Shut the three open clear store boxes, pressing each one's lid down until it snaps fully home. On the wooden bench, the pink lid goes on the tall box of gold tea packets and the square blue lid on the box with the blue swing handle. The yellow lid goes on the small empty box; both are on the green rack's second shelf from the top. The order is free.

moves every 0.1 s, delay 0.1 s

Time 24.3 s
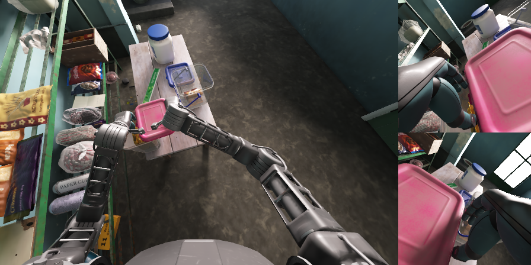C569 R467642328498599513472487595054t515512624i521581626m504581625r488582622e556621263 L421643312495599512537513408054t515488624i521419626m504419625r488418622e399639208 E500569

Li503499499e519509498
L505499501e532514497
L506499501t504499500e539515497
Ri503500499 Le540514498
L505498501t504499499e541512499
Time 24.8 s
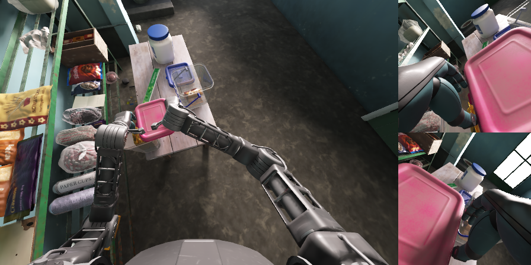C569 R467642328498599514472486595054t515513624i521582626m504581625r488582622e556621263 L421643312495599511537512408054t515488625i521419625m504419625r488418622e409643207 E500569

Rt502499500 Le542510500
Ri503499500 Lt504499499e543507501
Li503500501e534505501
Ri503499501
hold
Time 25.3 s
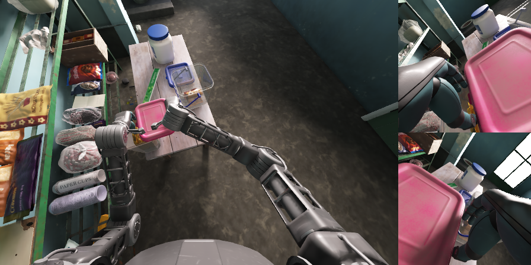C569 R467642328498599513472487595054t515512624i521582625m504581625r488582622e556621263 L421643311495599511537512408054t515488624i521419625m504419625r488418622e428647207 E500569

hold
R489498495 L499498500501502499500
R483498493501498500500 L493499497501501499500e485499494
R471497489502497500500e482493504 L481500493502501499500t504499501e468496487
R460497486502497500500e479484510 L470501489502500499500e457493480
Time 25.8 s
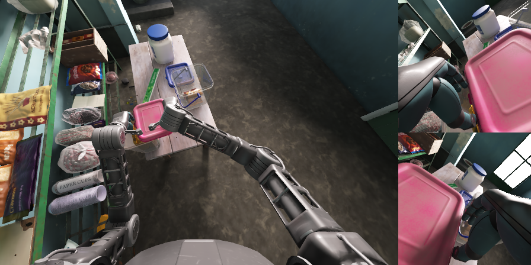C569 R464642327499599514472486595054t515512624i521581625m504581625r488582622e554621263 L418643311495599512537513408054t515488624i521419626m504419625r488418622e427647206 E500569

R453496485502497500500e475476515 L462501487503500498500e464492477
R453497485502497500500i504499500e472472515 L461500487503500498500
R455497485503497500500e471471513 L463500487503500498500
R459497486502497500500t503498500e471472510 L466500488
R467497488502497500500i503499500e477478506 L474500491502501499500
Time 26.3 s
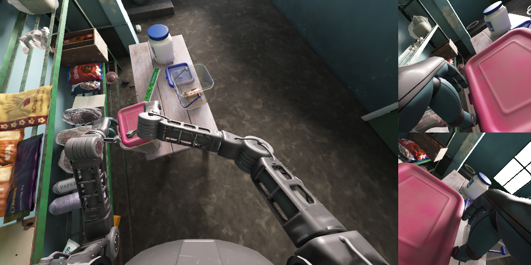C569 R444641322500598518470482594054t515512624i521581625m504581625r488582622e543610269 L399644304496599516539517409054t515488625i521419626m504419625r488418622e413644195 E500569

R476497491e484485503 L483499495
R487499494e492493501 L495499498
L502499500
Rt501500500i502500500
Li502499499
